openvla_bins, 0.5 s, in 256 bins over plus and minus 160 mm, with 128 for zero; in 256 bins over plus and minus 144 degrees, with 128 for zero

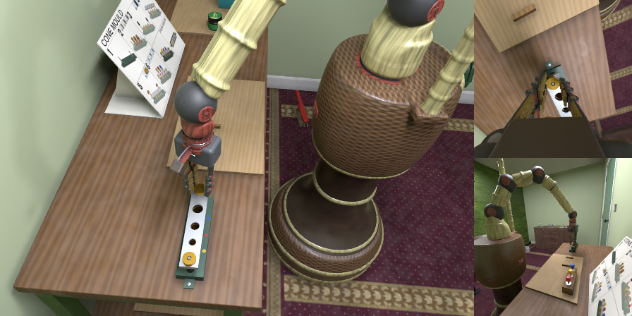R -92 71 902, -5 64 77, 91 34 -22, 28. Base. Camera 835, 5 -64 -77

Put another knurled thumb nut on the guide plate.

128 128 128 127 136 137 78 128 128 128
